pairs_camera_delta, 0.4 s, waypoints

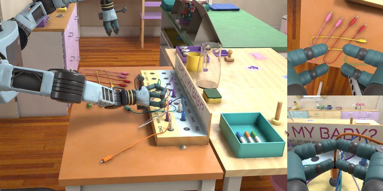R 95 -5 1389, 97 -9 24, 25 41 -88, 0, tips 19 -5 109, 19 8 110, -19 8 109, -19 -9 108. L -152 -295 1745, 14 88 46, 29 41 -86, 19, tips 19 18 109, 19 -18 109, -19 -18 109, -19 18 109. Base. Camera 696, 2 -91 -42

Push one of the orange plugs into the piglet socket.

R: position x=+2 y=+7 z=+3 rotation rx=+0.0 ry=+0.0 rz=+0.0 thumb thumb_x=+0 thumb_y=+3 thumb_z=-2 index index_x=+0 index_y=-5 index_z=-3 middle middle_x=+0 middle_y=-3 middle_z=-2 ring ring_x=+0 ring_y=+2 ring_z=-2 | L: position x=+0 y=+1 z=-1 grip=+1 thumb thumb_x=+0 thumb_y=+0 thumb_z=+1 index index_x=+0 index_y=+0 index_z=+0 middle middle_x=+0 middle_y=+0 middle_z=+0 ring ring_x=+0 ring_y=+0 ring_z=+1 | base forward=+0 left=+0 turn_left=+0.0
